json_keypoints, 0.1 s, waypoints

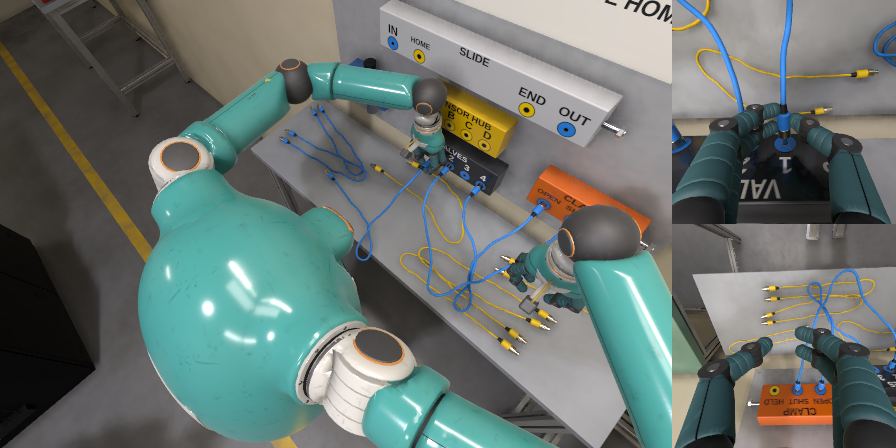R 341 -327 1054, 12 0 -99, -2 100 -1, 24, tips 0 -21 145, 12 20 146, -12 20 147. L 520 50 910, 9 0 -100, 7 100 0, 8, tips 0 13 145, 12 -11 146, -12 -12 147. Base. Camera 12 -297 1675, 25 44 -86, 73 -67 -13
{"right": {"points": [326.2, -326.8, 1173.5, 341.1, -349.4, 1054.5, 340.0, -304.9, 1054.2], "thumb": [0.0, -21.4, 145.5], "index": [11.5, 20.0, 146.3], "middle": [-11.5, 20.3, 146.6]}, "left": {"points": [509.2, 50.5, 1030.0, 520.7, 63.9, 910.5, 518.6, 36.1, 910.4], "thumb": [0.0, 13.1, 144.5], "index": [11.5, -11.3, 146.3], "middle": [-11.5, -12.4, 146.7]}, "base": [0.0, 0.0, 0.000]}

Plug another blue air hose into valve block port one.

{"right": {"points": [326.6, -327.0, 1172.9, 341.4, -349.4, 1053.9, 340.4, -305.4, 1053.6], "thumb": [0.0, -20.7, 145.3], "index": [11.5, 19.7, 146.4], "middle": [-11.5, 19.9, 146.5]}, "left": {"points": [512.9, 50.6, 1030.1, 524.2, 60.1, 910.6, 522.8, 40.2, 910.5], "thumb": [0.0, -4.7, 136.2], "index": [11.5, 1.8, 140.9], "middle": [-11.5, 2.9, 140.5]}, "base": [-0.3, -0.4, 0.000]}
